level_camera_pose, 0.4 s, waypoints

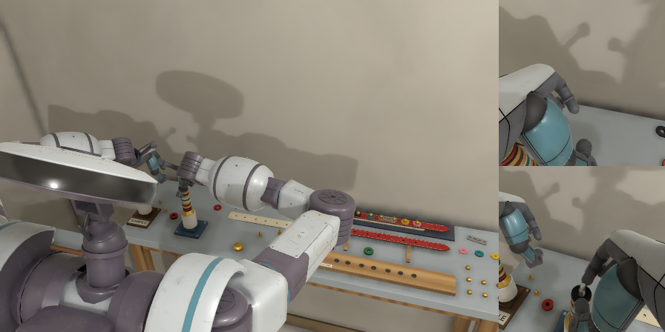R -291 930 1232, -40 91 15, 30 -2 95, 12, tips 24 34 134, 26 79 135, 9 54 83. L -388 951 1364, 42 90 9, 23 -1 -97, 28, tips 24 -24 133, 25 -92 135, 9 -54 92. Camera 1934, -4 57 82, 100 7 0
R427732558460591515530498595012t500500500i500500500m500500500 L403738591542590509523499403028t500500500i500500500m500500500

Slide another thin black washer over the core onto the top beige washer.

R429732558460591515530498595012 L403738591542590509522500402029t500500501
